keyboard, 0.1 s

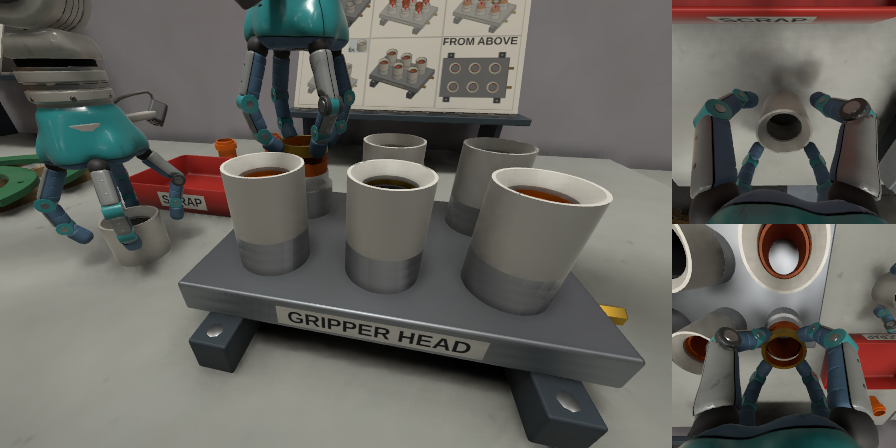R -33 63 271, -1 100 0, -55 -1 84, 43, tips 0 -28 122, 28 0 123, 0 28 123, -28 0 123. L -238 157 266, 1 100 0, 84 0 54, 76, tips 0 45 123, 44 0 123, 0 -44 123, -44 0 123. Base. Head 10 31. Camera 200, 0 52 86, 100 0 0

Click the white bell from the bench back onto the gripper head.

R> f2 x15 L> f3
